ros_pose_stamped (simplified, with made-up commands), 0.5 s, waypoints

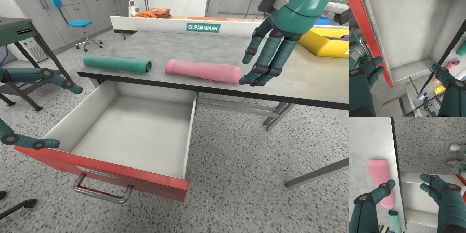R 478 -92 907, 24 10 -96, -97 0 -25, 52, tips 0 -35 145, 12 34 146, -12 34 146. L 306 284 852, 37 -40 -84, 91 0 41, 103, tips 0 61 145, 12 -60 147, -12 -59 147. Base. Head 12 48. Camera 185 17 1037, 66 14 -74, 21 -98 0
right_pose: {position: {x: 0.4781, y: -0.0919, z: 0.9065}, orientation: {x: -0.707, y: 0.695, z: -0.052, w: 0.122}}
right_gripper: {position: 0.0521}
right_thumb: {thumb_x: 0.0000, thumb_y: -0.0352, thumb_z: 0.1454}
right_index: {index_x: 0.0115, index_y: 0.0338, index_z: 0.1464}
right_middle: {middle_x: -0.0115, middle_y: 0.0342, middle_z: 0.1465}
left_pose: {position: {x: 0.3057, y: 0.2843, z: 0.8524}, orientation: {x: 0.708, y: 0.646, z: 0.004, w: 0.284}}
left_gripper: {position: 0.1035}
left_thumb: {thumb_x: 0.0000, thumb_y: 0.0608, thumb_z: 0.1455}
left_index: {index_x: 0.0115, index_y: -0.0601, index_z: 0.1466}
left_middle: {middle_x: -0.0115, middle_y: -0.0593, middle_z: 0.1468}
base: {forward: 0.0000, left: 0.0000, turn_left: 0.000}
head: {pan: 0.211, tilt: 0.836}

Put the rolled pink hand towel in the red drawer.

right_pose: {position: {x: 0.4786, y: -0.0921, z: 0.9063}, orientation: {x: -0.707, y: 0.695, z: -0.052, w: 0.122}}
right_gripper: {position: 0.0523}
right_index: {index_x: 0.0115, index_y: 0.0337, index_z: 0.1464}
right_middle: {middle_x: -0.0115, middle_y: 0.0348, middle_z: 0.1463}
left_pose: {position: {x: 0.4811, y: 0.2156, z: 0.8816}, orientation: {x: 0.707, y: 0.692, z: 0.013, w: 0.143}}
left_gripper: {position: 0.1042}
left_thumb: {thumb_x: 0.0000, thumb_y: 0.0613, thumb_z: 0.1454}
left_index: {index_x: 0.0115, index_y: -0.0604, index_z: 0.1465}
left_middle: {middle_x: -0.0115, middle_y: -0.0597, middle_z: 0.1467}
base: {forward: 0.0002, left: 0.0000, turn_left: 0.000}
head: {pan: 0.209, tilt: 0.834}
